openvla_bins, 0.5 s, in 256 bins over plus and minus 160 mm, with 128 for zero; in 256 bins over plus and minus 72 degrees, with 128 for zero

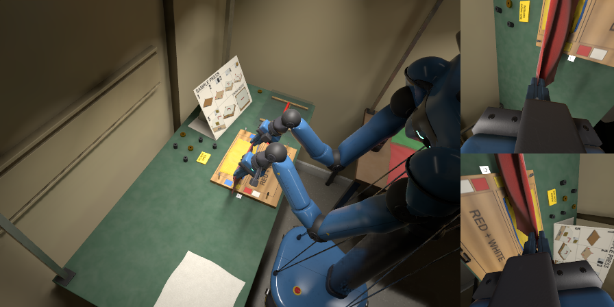R 108 -53 1223, -57 36 74, -72 -65 -24, 8. L 31 81 1099, -56 37 74, 73 64 23, 4. Base. Camera 1069, 9 -65 -75

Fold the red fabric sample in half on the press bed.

152 105 152 128 128 128 15 152 105 152 128 128 128 15 128 128 128
